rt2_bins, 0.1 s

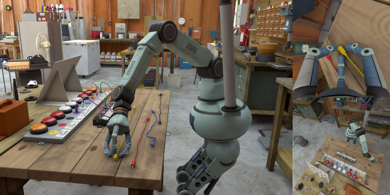R 384 559 21, -2 77 -64, 0 -64 -77, 28, tips 0 -22 146, 19 10 146, -19 11 147. Base. Camera 200 1369 464, 9 -96 -27, -100 -9 1

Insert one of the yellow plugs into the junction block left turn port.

0 128 128 127 128 128 128 208 128 129 128 126 127 128 130 127 128 128 128 128
